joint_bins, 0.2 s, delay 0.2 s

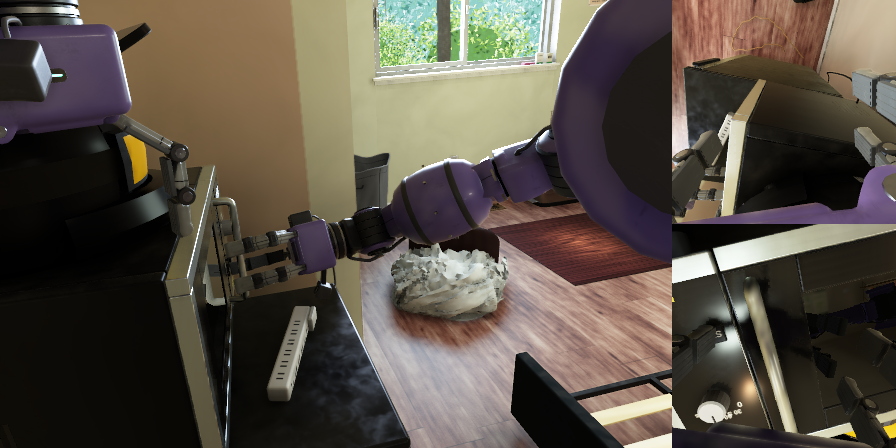R joints 127 58 -105 72 -138 -38 -102, 818 60 128, 31 95 -8, -85 31 43, 128. L joints 162 92 -89 103 117 -110 48, 549 265 310, 0 0 -100, 0 100 0, 128. Torso joints 179. Camera 173 296 451, 77 -53 -36, -59 -81 -7

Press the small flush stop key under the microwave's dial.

127 142 127 140 126 126 126 255 128 128 128 128 128 128 128 255 128
